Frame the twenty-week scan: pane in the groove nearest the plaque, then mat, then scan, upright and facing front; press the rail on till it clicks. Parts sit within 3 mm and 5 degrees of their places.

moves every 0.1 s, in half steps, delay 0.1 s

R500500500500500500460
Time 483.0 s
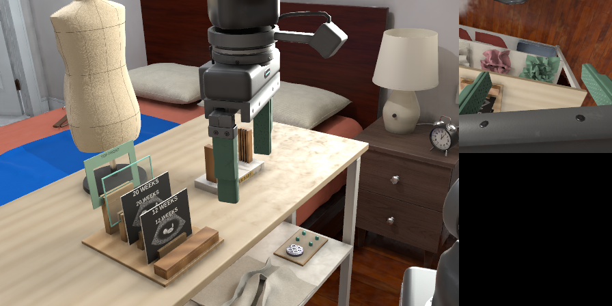C525 R503565372500600500465500406110e591480380

R494504514500496500460
R484508535500488500460
R471516559500480500500
R459522581500472500500
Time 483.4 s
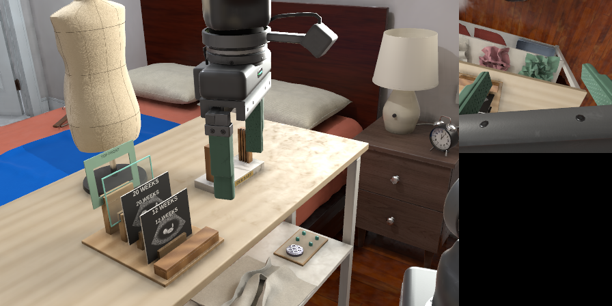C525 R499567379500600500474500404096e587480379

R452524594500468500460
R453526598501468501470
R453526598501468501500
R453526598503466500500
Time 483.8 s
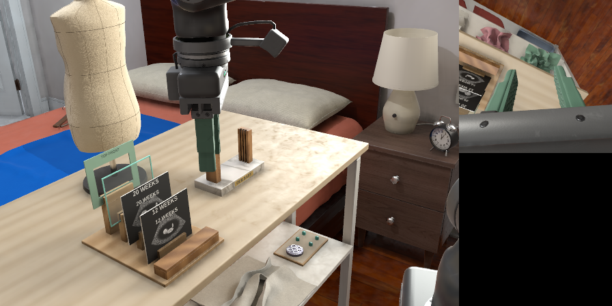C525 R489572399500600499497499400044e572480379

R450526598503466500500
R452526597501466501500
R452524597501466501500
R453524595501468501500
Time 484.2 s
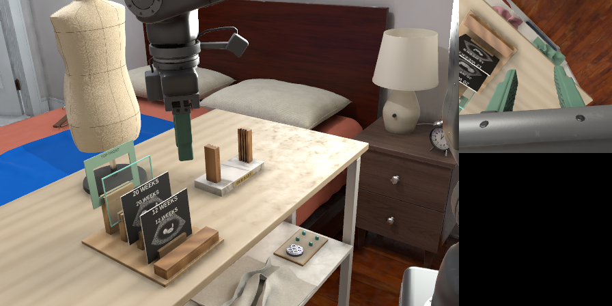C525 R480578418500600499520499402044e560483383

R453526595501468501500
R452526597501466501500
R452524597501466501500
R453524595501468501500
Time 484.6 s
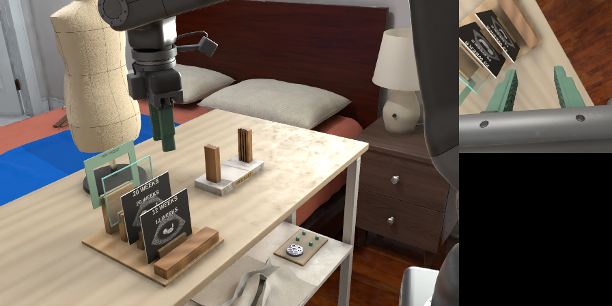C525 R467584442500600499547499412044e540491396

R453524595501468501500
R453526595501466501500
R454526594501466501500
R454524594501468501500
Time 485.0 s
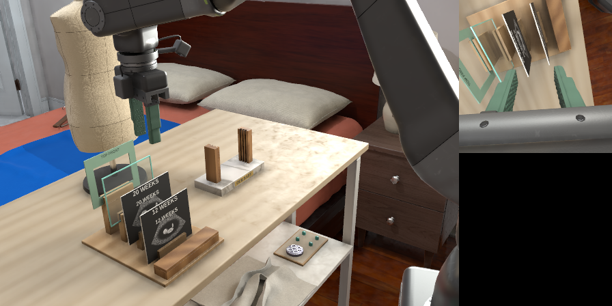C525 R457590463500600499567499426044e526502409

R460520583501472501500
R469516563501478501500
R482508536501486501500
R494502514
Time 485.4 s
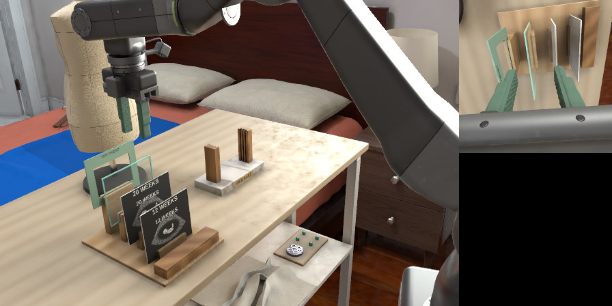C525 R449594477500600499579499439044e518513418

hold
hold
hold
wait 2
R503496494
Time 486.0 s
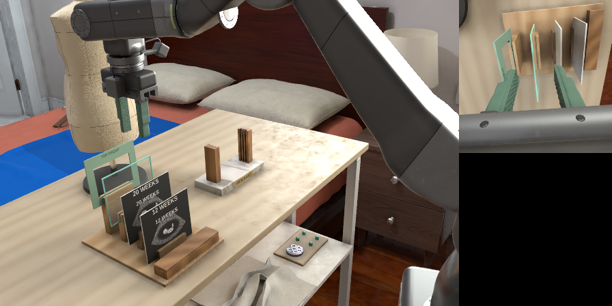C525 R449594477500600499579500439044e517513418

hold
hold
hold
R500524500501500499482
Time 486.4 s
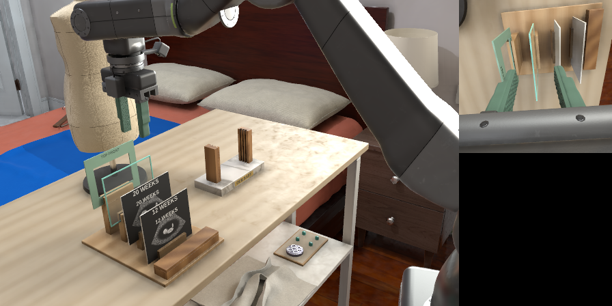C525 R449593477500600499579500439044e518513418

R500548500
R500566500
R501566499
R501560499
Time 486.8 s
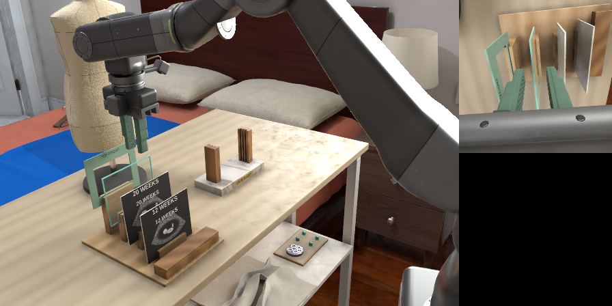C525 R449607477501600500579499439026e515516420

R501544499
R501522499
R501506499
hold
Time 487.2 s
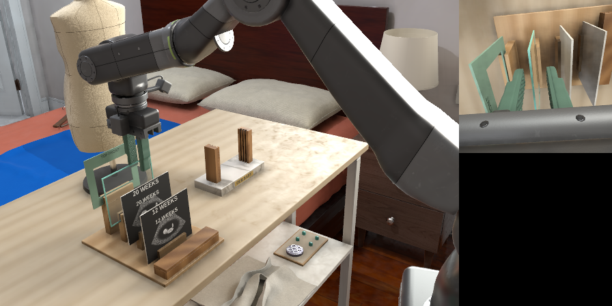C525 R449613477500600500579500439026e513518420

R503498497500500500474
hold
hold
hold
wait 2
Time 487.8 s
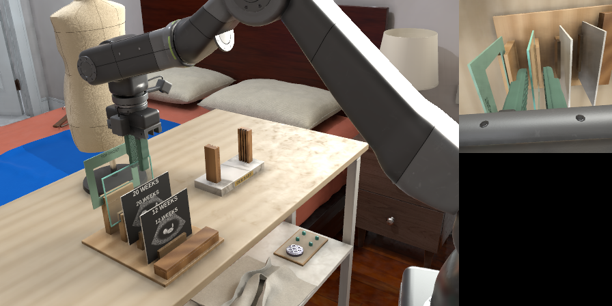C525 R449613477500600500579500439002e513518420

hold
hold
R501474499
R504450504
R515440530
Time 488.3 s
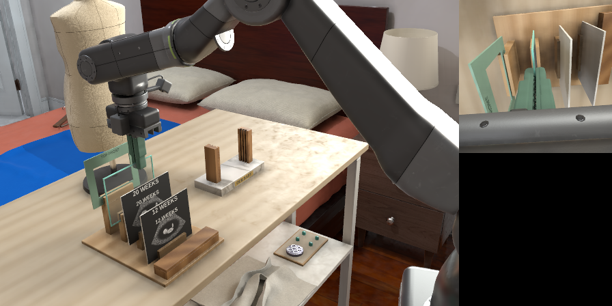C525 R449609477500600500579500439001e515517420

R527446560
R537462584499500501500
R542480596
R548486598499500501500
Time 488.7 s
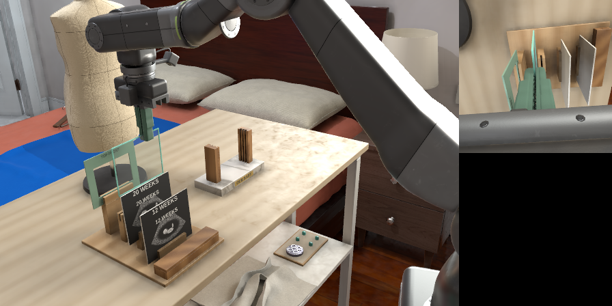C525 R455600492500600499579500439001e518519429

R551486596
R558484592
R563484586499500501500
R571484579
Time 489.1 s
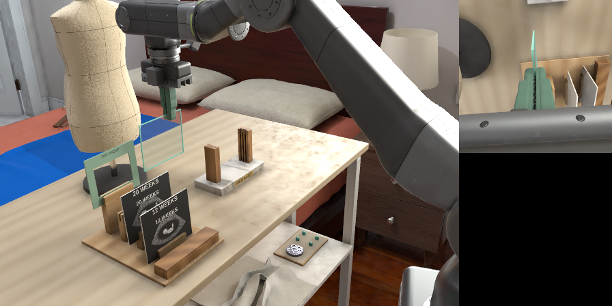C525 R467597513499600498579500439001e522526441

R578484575
R582486568501502501500
R587486564500502503500
R589484561
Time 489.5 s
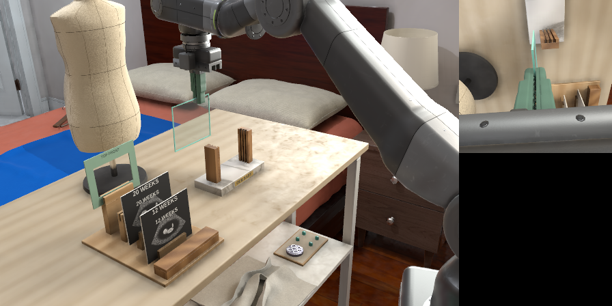C525 R481595528498600498579500438001e528528448

R588486557
R573488544500500500500
R553490532
R528492515
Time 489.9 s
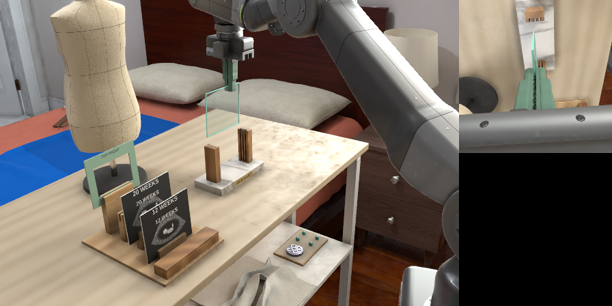C525 R499592541497600497579500438001e536531456

R508496503
hold
hold
R499510487
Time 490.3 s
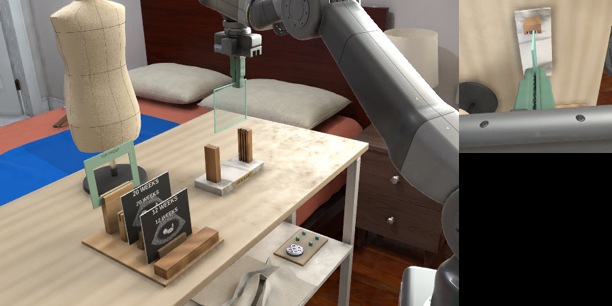C525 R503591543497600497579500438001e537532458

R499520479
R497520483
R500516492
R500514497
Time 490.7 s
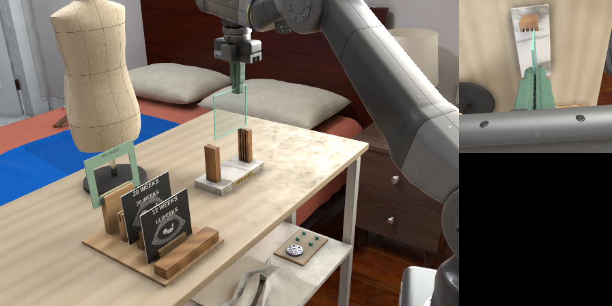C525 R502595540497600497579500438001e537529456

R500506497
hold
hold
hold
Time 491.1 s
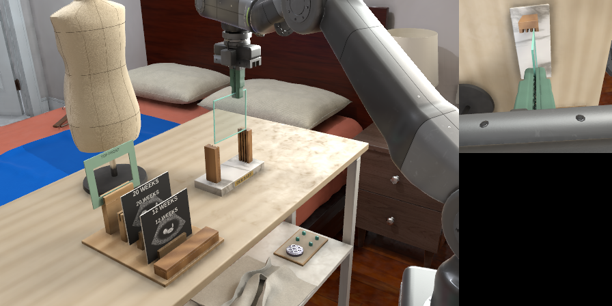C525 R502597540497600497579500438001e537529456

R500500497
R500502497
R503506500
R507512502
R504522499
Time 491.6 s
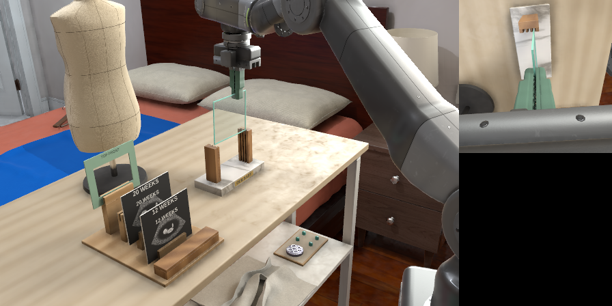C525 R502599541497600497579500438001e537530456

R499532496501500499500
R496548493503500497500
R497562491504500496500
R499572493
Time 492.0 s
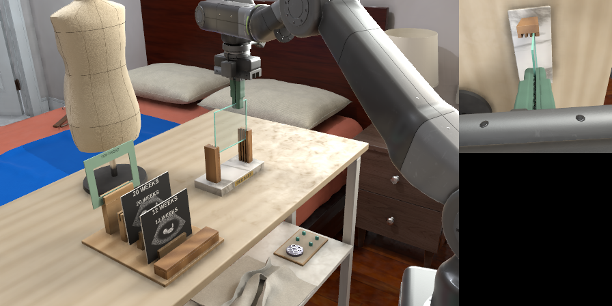C525 R502606540499600498579500438001e536531456

R500572494
R500552497
R500524497
R501506496
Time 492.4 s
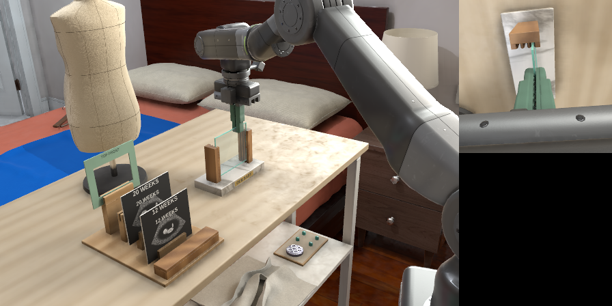C525 R502621540500600500579500438001e534535458

R501500496500500500500
hold
hold
R501498499500500500525
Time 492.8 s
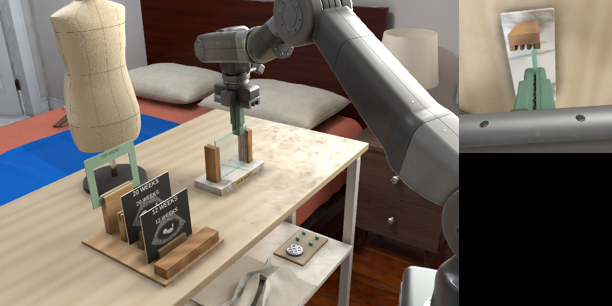C525 R502622540500600500579500438001e534534458

hold
hold
hold
hold
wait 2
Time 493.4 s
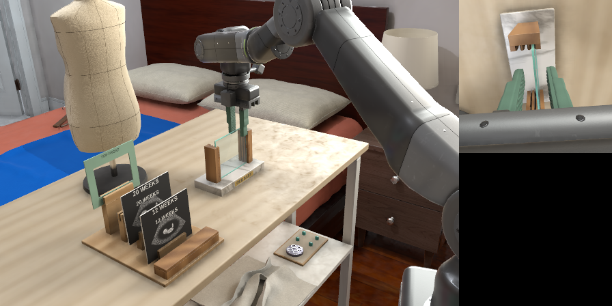C525 R502622540500600500579500438026e534535458

hold
R501474496
R496452493
R475440474
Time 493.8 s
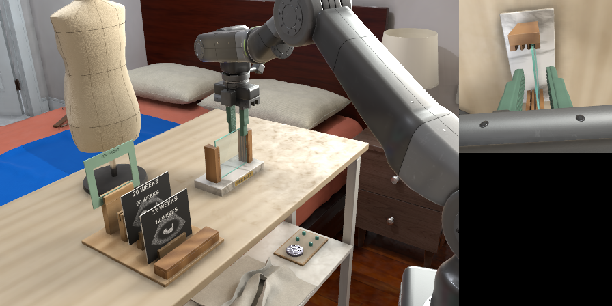C525 R502619540500600500579500438026e535533457

R449444452
R432454438
R426466432
R424470429
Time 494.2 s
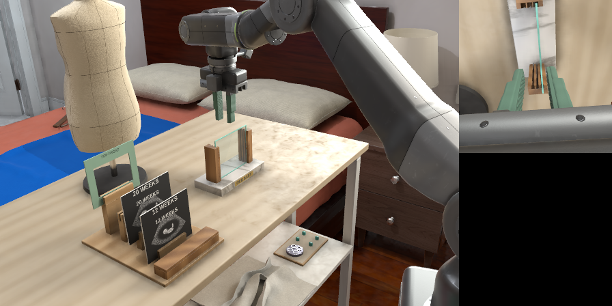C525 R490608530500600500579500438026e530526448

R424470429
R423468429
R423468429
R423470429
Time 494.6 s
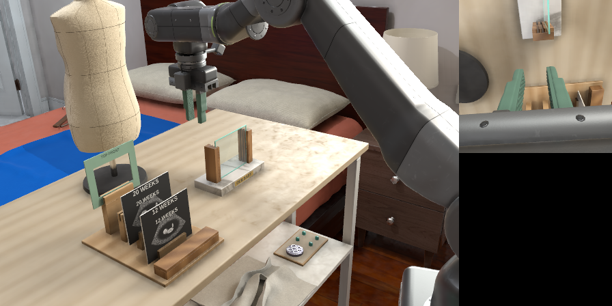C525 R473602514501600500579500438026e523522438

R425470431
R425470431499498501500
R423470429
R423470429
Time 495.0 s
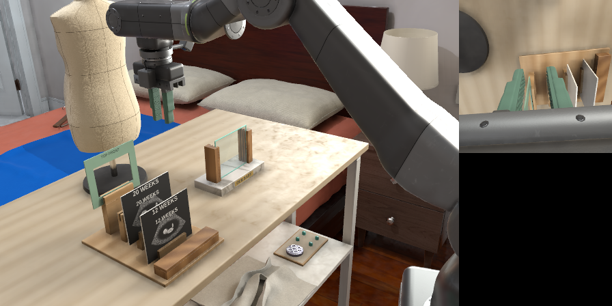C525 R456596500500600500579500439026e516522430

R426470432
R440476444
R458484460
R479490478
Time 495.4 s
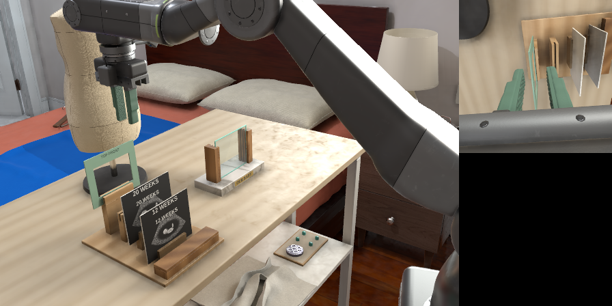C525 R441590486500600500579500439026e510525424

hold
hold
hold
hold
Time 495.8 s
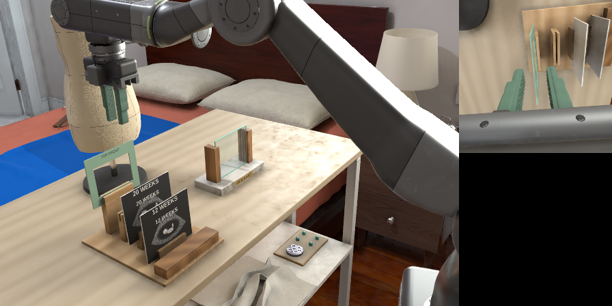C525 R440590485500600499579500439026e509525424

R501516499
R501536499
R500550500501500501500
R501556499
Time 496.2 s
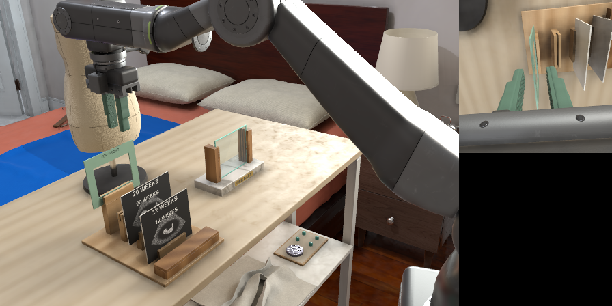C525 R439596485500600500579500439026e509526424

R501548499
R500536497
R501518499
hold
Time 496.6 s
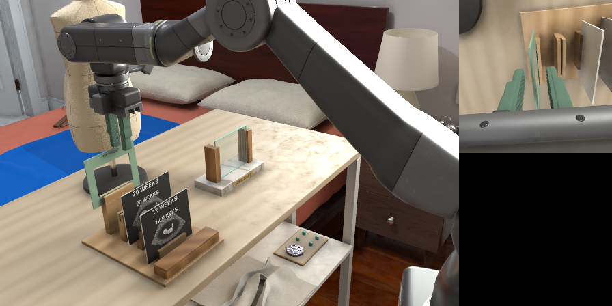C525 R439605485499600500579500439026e508528425

R503498497
R501498496501500499474
hold
R501498499
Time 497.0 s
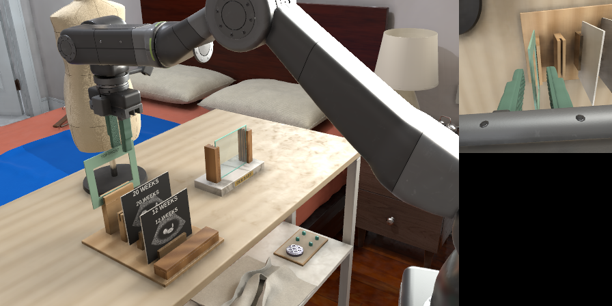C525 R439605485500600500579500439026e508528425

hold
hold
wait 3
R501476499
R504454501
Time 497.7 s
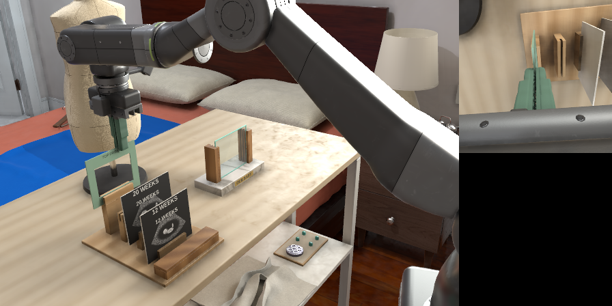C525 R439605485500600500579500439001e508528425

R521442516
R540444533499500501500
R560456551
R571472562
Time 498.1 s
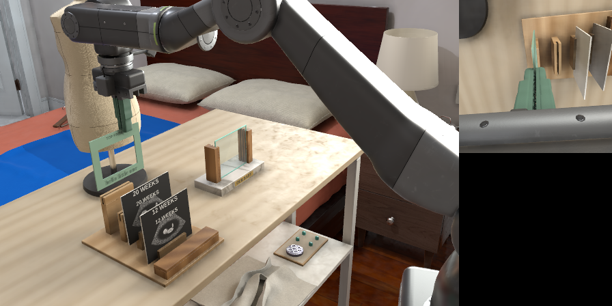C525 R445593490499600500579500439001e513523427

R575482566
R575482566499500501500
R577480565
R577480565
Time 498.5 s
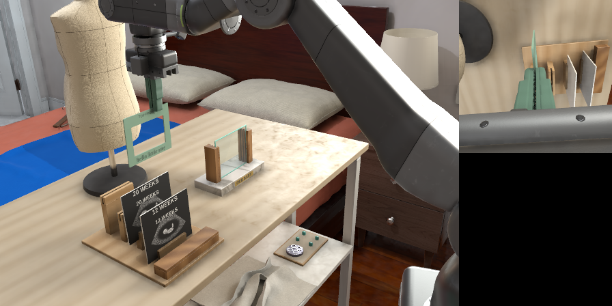C525 R459589503499600499579500439001e519521433

R574482565
R574482565500500500500
R575482566
R577480565499502501500
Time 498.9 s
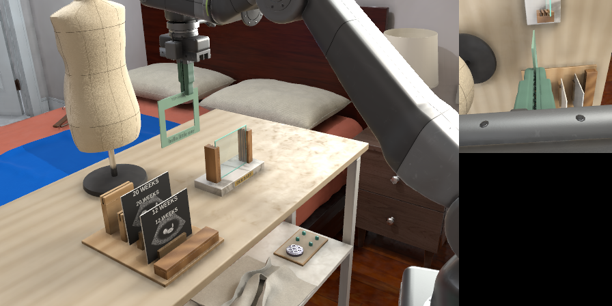C525 R475586518498600499579500439001e526522441

R575480564
R574484565
R571500562
R564518555497500500500
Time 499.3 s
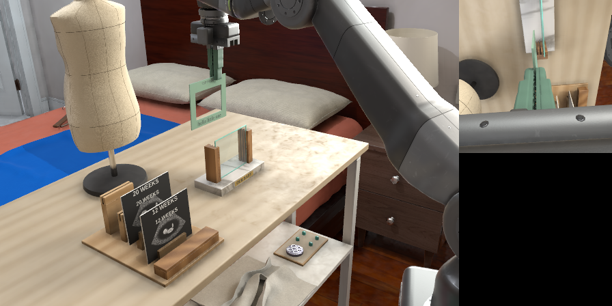C525 R494582535498600498579500438001e534529453

R542534535
R518540513
R504524499
hold
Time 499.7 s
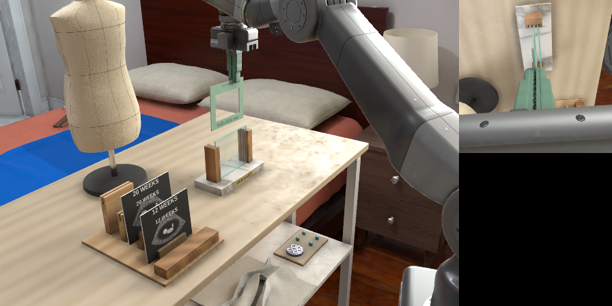C525 R501590542498600496579499438001e536533458

hold
R500508497
R500518497
R500522497
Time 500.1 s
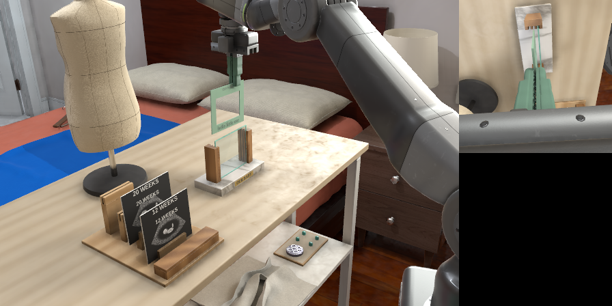C525 R501590542498600496579500438001e536533458

R501516499
R500510497
R500506497
hold
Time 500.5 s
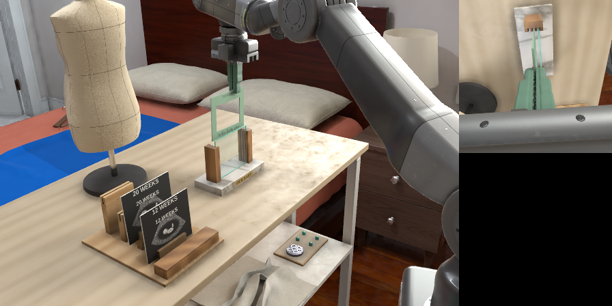C525 R501595542498600496579500438001e536533458

R503498497
hold
hold
R501500496
